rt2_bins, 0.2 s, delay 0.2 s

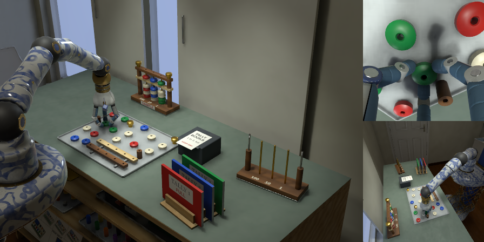R 596 280 22, 0 1 -100, -44 90 1, 27, tips 0 -20 146, 19 10 145, -20 12 146. Base. Camera -457 -1228 1029, 61 62 -49, 71 -71 -1

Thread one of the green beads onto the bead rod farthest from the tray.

0 130 92 145 128 128 117 234 128 128 128 128 128 128 128 128 128 128 128 128
